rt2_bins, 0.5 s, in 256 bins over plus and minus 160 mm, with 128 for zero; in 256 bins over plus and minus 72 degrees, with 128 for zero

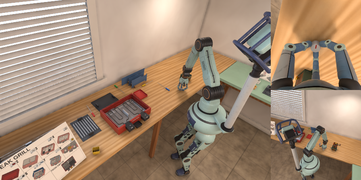R 34 -396 17, 0 -1 -100, 65 -76 0, 25, tips 0 -21 145, 17 9 145, -17 10 145. Base. Camera 747 867 1103, -13 -76 -64, -99 14 4

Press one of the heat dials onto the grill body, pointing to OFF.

0 191 152 153 124 129 146 237 128 128 128 128 128 128 128 128 128 128 128 128
